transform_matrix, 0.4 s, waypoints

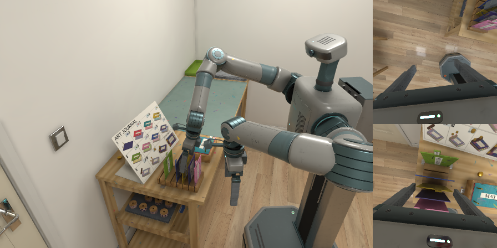R 635 -8 144, 19 -6 -98, -34 -94 -1, 126. L 473 312 289, 0 0 -100, 0 -100 0, 128. Base. Camera 612 986 1013, 1 -84 -55, -100 1 -4
right matrix: 0.923 -0.335 0.189 0.635 -0.330 -0.942 -0.061 -0.008 0.198 -0.006 -0.980 0.144; gripper: 0.126
left matrix: 1.000 0.000 -0.002 0.473 0.000 -1.000 -0.002 0.312 -0.002 0.002 -1.000 0.289; gripper: 0.128
base: 0.000 0.000 0.000

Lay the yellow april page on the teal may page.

right matrix: 0.922 -0.340 0.188 0.636 -0.335 -0.941 -0.059 -0.008 0.196 -0.008 -0.980 0.154; gripper: 0.095
left matrix: 1.000 0.000 -0.001 0.473 0.000 -1.000 -0.002 0.312 -0.001 0.002 -1.000 0.289
